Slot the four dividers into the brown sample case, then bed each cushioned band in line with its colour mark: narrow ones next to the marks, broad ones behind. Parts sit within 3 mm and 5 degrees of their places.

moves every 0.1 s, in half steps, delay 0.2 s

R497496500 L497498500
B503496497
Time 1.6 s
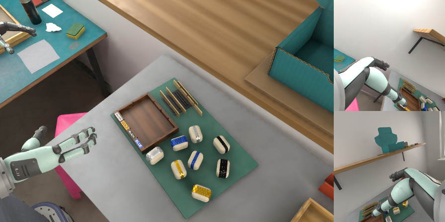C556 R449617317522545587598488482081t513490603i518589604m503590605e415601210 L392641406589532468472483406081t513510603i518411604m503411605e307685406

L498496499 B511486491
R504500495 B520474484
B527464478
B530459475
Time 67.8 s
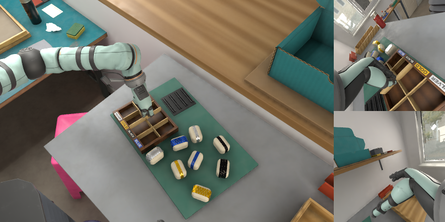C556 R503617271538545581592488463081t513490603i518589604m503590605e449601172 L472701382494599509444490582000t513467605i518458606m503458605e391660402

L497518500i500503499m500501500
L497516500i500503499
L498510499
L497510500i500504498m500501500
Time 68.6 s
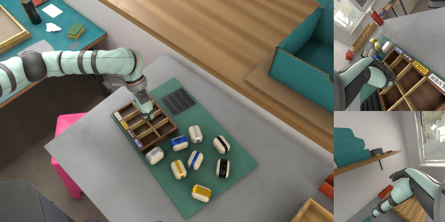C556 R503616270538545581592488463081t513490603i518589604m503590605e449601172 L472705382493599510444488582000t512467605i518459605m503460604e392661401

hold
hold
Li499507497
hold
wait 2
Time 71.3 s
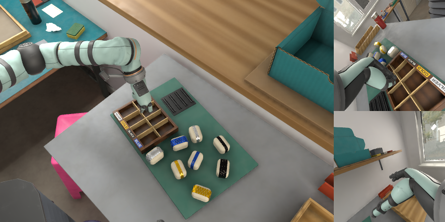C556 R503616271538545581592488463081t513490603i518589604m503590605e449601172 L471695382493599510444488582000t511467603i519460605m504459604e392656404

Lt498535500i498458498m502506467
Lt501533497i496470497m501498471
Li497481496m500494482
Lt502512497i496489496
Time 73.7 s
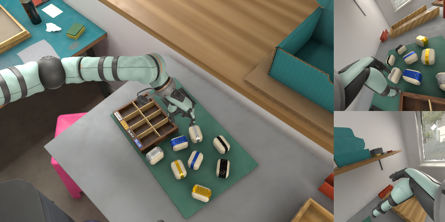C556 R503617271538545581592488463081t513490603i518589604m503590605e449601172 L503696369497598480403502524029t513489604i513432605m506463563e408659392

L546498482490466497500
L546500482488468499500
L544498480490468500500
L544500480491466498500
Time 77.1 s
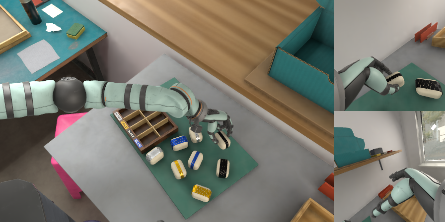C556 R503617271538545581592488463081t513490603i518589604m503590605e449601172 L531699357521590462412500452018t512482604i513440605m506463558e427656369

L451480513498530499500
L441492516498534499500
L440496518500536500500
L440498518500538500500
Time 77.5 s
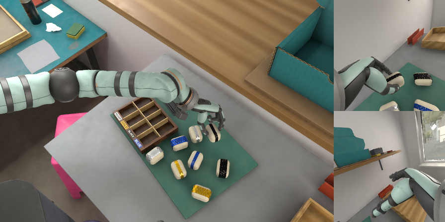C556 R503617271538545581592488463081t513490603i518589604m503590605e449601172 L522691359514590459405501468018t512482604i513440605m506463558e421657378

L439500515499538502500
L439498515499538502500
L440498518500538500500
L440498518498538499500
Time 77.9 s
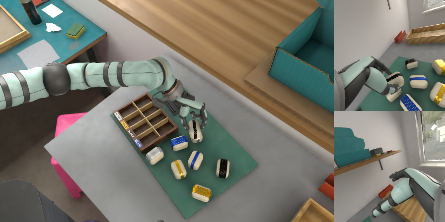C556 R503617271538545581592488463081t513490603i518589604m503590605e449601172 L511691362504590457400501492018t512482604i513441605m506463558e413660387

L441498516497536500500
L441500516499536502500
L439498515500538500500t501497500
L439498515499538502500
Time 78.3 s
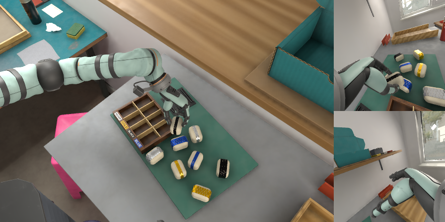C556 R503617271538545581592488463081t513490603i518589604m503590605e449601172 L496691366491590458403501523017t512482604i513441605m506463558e406662392

L441498516499538502500
L442498514499536502500
L441500513500536500500
L443500513500538500500
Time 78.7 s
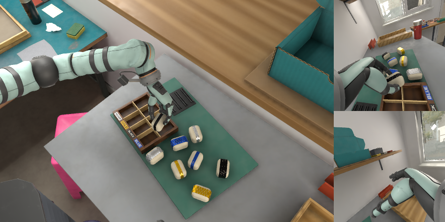C556 R503617271538545581592488463081t513490603i518589604m503590605e449601172 L483691370480590462413501549018t513482605i513441605m506463558e401662396

L452502512499538502500
L464508508499536502500
L476512505500532500500
L487512500500524500500
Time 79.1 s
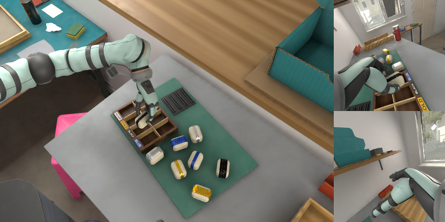C556 R503616271538545581592488463081t513490603i518589604m503590605e449601172 L472692373470590469430501571018t513482605i513441605m506463558e398661398

L493508500502516501500
hold
L497498500500502500500
hold
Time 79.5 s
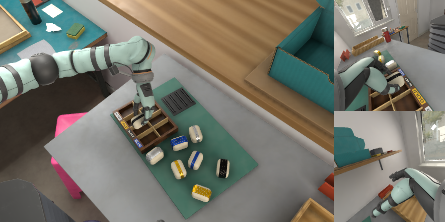C556 R503617271538545581592488463081t513490603i518589604m503590605e449601172 L469694373465590475442501582018t513482605i513441605m506463558e401660397

hold
hold
L500504497502500501500
L500514497
L498524499502500501500
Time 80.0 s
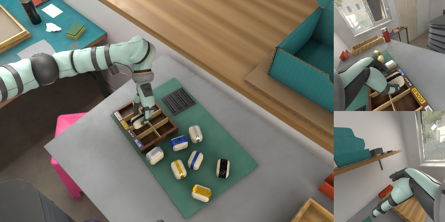C556 R503617271538545581592488463081t513490603i518589604m503590605e449601172 L469695374465590475443501582018t513482605i513441605m506463558e401660397

L500532497503500502500
L498532499
L498526499
L498516499
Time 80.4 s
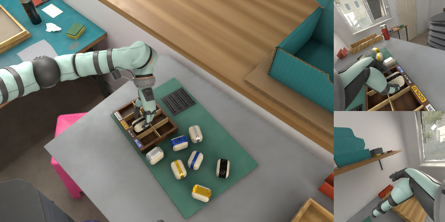C556 R503617271538545581592488463081t513490603i518589604m503590605e449601172 L469699373464590476443499582018t513482605i513441605m506463558e402662395

L497506500
L497500500
hold
L497500500
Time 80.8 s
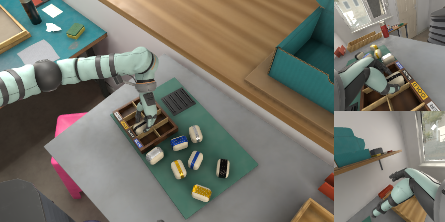C556 R503617271538545581592488463081t513490603i518589604m503590605e449601172 L470705373464590477443498582018t513482605i513441605m506463558e402664393

hold
hold
Li500503500
Lt500499500i500501500
Lt500501500i500499500
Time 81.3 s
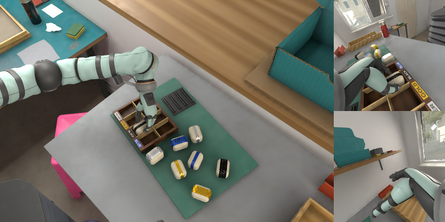C556 R503617271538545581592488463081t513490603i518589604m503590605e449601172 L470705373464590477443498582018t514482605i513441605m506463558e403664393

Lt500502500i500499500
Lt500503500i500498500
Lt500504500i500498500
Lt499505500i500496500
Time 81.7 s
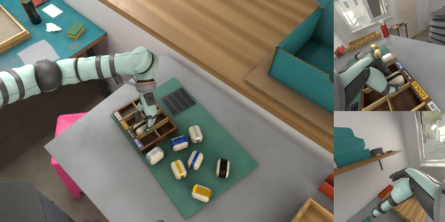C556 R503617271538545581592488463081t513490603i518589604m503590605e449601172 L470705373464590477443498582019t514483605i513439606m506463558e403664393

Lt500504500
Lt500502500
Lm500500501
Lm500500503
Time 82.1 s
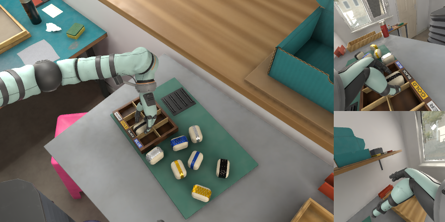C556 R503617271538545581592488463081t513490603i518589604m503590605e449601172 L470705373464590477443498582025t514487605i513436606m506463558e402664393

Lt499499500m500500504
L497494500
L497486500
L498476499
L502466494501500498500
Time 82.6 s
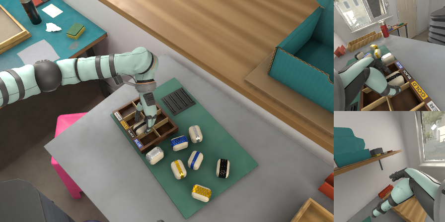C556 R503617271538545581592488463081t513490603i518589604m503590605e449601172 L470705373464590477443498582025t513487605i513435606m506463561e402664393

L509460492505496496500t500502500i500497500m499500501
L526466482510490493500t500503500
L541478471516486489500
L554488460518482486500
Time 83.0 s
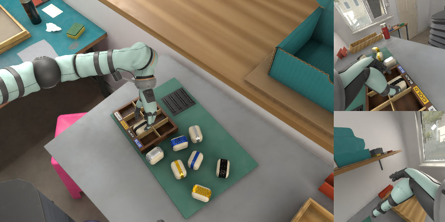C556 R503617271538545581592488463081t513490603i518589604m503590605e449601172 L470700372464591478442498582025t513487605i513435606m506463562e402661395

L563494455522478484500
L567496453525478483500
L568496451525478483500
L568496451524476481500
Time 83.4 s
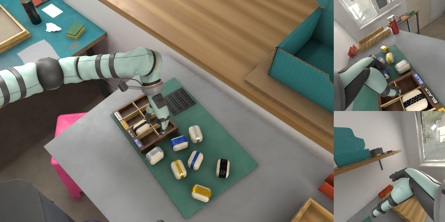C556 R503617271538545581592488463081t513490603i518589604m503590605e449601172 L483696365476596487431492572029t513489605i513432606m505463562e407661392

L567498453524476481500
L567498453524478481500
L567498453526478482500
L567498453526478482500
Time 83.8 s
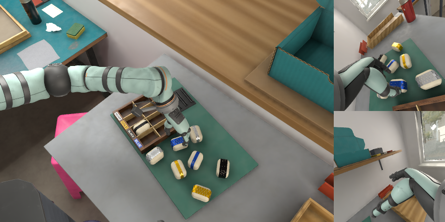C556 R503617271538545581592488463081t513490603i518589604m503590605e449601172 L499696355489599502419490557029t513490605i513432606m505463562e415659384

L567500453526478482500
L567502453526476482500
L563504455523476482500
L553508462523478482500
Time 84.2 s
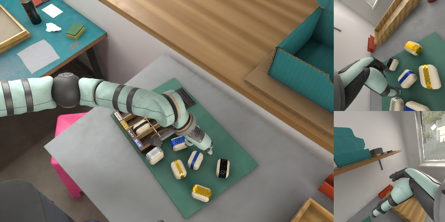C556 R503617271538545580592488463081t513490603i518589604m503590605e449601172 L515696345500598520409491541029t513490605i513432606m505463562e426656371

L543514469523480482500
L528514479518486486500
L513510490512490491500
L502504497
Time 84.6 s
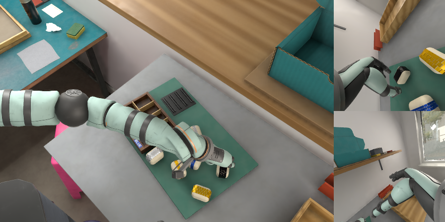C556 R503617271538545581592488463081t513490603i518589604m503590605e449601172 L528699336507593537403497524029t513490605i513432606m505463562e434652353

L497500500
hold
hold
hold
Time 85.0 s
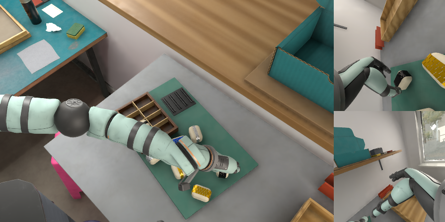C556 R503617271538545581592488463081t513490603i518589604m503590605e449601173 L530700335508590542402500520029t513490605i513432606m505463562e435651347

L496502502503500500500
L496510505
L495518506
L495520506t500496500i500503500
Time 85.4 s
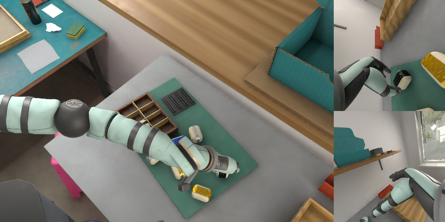C556 R503617271538545581592488463081t513490603i518589604m503590605e449601172 L530701335508590543402500520029t513490605i513432606m505463562e435651347

L496516505500502500500t500494500i500505500
L496510502i500505500
Lt500495500i500506500
L494498501t500496500i500506500
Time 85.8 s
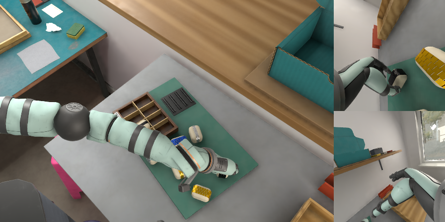C556 R503617271538545581592488463081t513490603i518589604m503590605e449601172 L530706336509590543402500520026t513487605i513434606m505463562e435652345

Lt500496500i500506500
Lt500498499i500504499
Lt500496499i500504499m501500498
Lt500494499i500506499m501500497
L497490500e502488501
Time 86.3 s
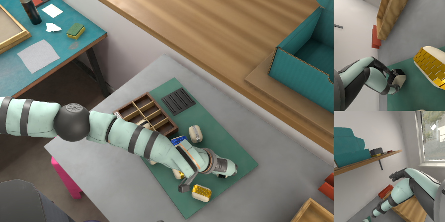C556 R503617271538545581592488463081t513490603i518589604m503590605e449601172 L530706336509590543402500520020t513484605i513439606m505463562e435652345

L494480501m500500497e504484508
L493458502e503484520
L493440502
L482438514498504499500
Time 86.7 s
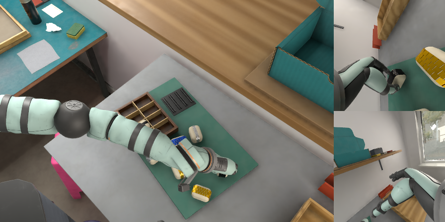C556 R503617271538545581592488463081t513490603i518589604m503590605e449601172 L530704336509590544402500520018t513482604i512440606m506463559e435651346

L467444528500512500500
L447462545500520500500
L430482561499526502500
L422494569499528502500
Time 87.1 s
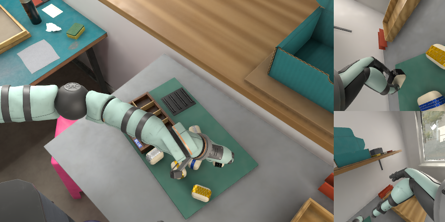C556 R503617271538545581592488463081t513490603i518589604m503590605e449601172 L526692340512590543404500527017t513482604i512441606m506463558e433649359

L418498571500530500500
L417498573500530500500
L417498573499530502500
L418498571499532502500
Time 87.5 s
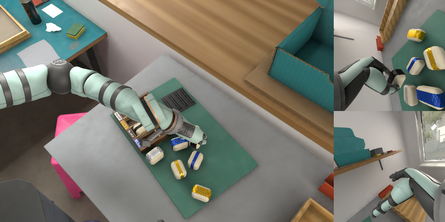C556 R503617271538545581592488463081t513490603i518589604m503590605e449601172 L509691355521589539412500547017t513482604i512441606m506463558e419654383

L419500572499532502500
L421502571499530502500e411490556
L426502567499530502500
L440508555500528503500
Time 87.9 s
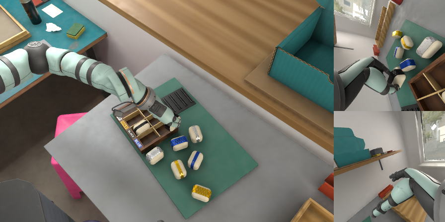C556 R503617271538545581592488463081t513490603i518589604m503590605e449601172 L494691368529590534423500564017t513482604i512441606m506463558e399653401

L456512540500526500500
L475512524500518500500
L489508512500510500500
L496504502500506500500
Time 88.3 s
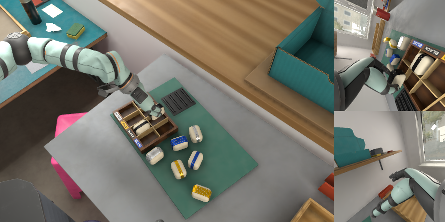C556 R503616271538545581592488463081t513490603i518589604m503590605e449601172 L481693380535590527440500580017t513482604i512441606m506463558e384651409

hold
hold
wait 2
L498504499
L498512499
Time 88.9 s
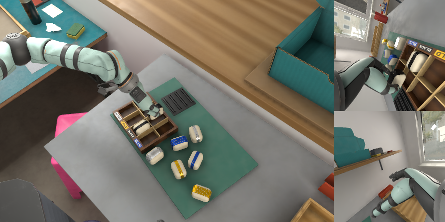C556 R503617271538545581592488463081t513490603i518589604m503590605e449601172 L480695381536590525443500582017t513482604i512441606m506463558e383651409

L498524499500502500500
L498532499
L498530499
L497524500
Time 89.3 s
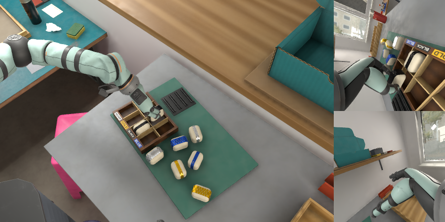C556 R503617271538545581592488463081t513490603i518589604m503590605e449601172 L480698381536590525444500583017t513482604i512441606m506463558e383653408

L497516500
L498508499
hold
hold
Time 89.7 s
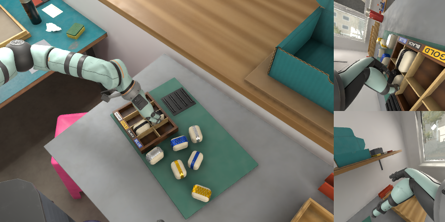C556 R503617271538545581592488463081t513490603i518589604m503590605e449601172 L480704381536590525444500583017t513482604i512441606m506463558e383656407

L498500499502500501500
hold
hold
L499500502t499494499i501506499
